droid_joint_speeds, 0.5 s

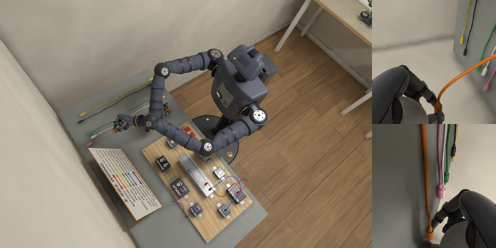R joints 95 9 -134 76 126 -114 127, 389 -172 11, -83 0 -55, -3 -100 3, 10, tips 14 29 124, 15 65 126, 6 44 74, -10 40 66, -21 39 60. L joints 85 5 -75 62 50 -41 -36, 758 -91 212, 82 10 -56, -13 99 -2, 0, tips 15 -37 123, 16 -58 126, 7 -45 62, -10 -42 57, -21 -38 54. Torso joints 644. Base. Camera 831 498 1448, -31 -33 -89, -87 49 12

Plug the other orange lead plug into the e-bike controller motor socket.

[-0.01, 0.00, 0.00, -0.01, 0.00, 0.00, 0.00, 1.00, 0.000, 0.010, 0.003, 0.002, -0.018, 0.000, 0.000, 0.000, 0.000, 0.000, 0.000, 0.000, 0.000, 0.000, 0.000, 0.00, 0.00, 0.00, 0.00, 0.00, 0.00, 0.00, 1.00, 0.000, 0.000, 0.000, 0.000, 0.000, 0.000, 0.000, 0.000, 0.000, 0.000, 0.000, 0.000, 0.000, 0.000, 0.000, 0.000, 0.000, 0.000, 0.000]
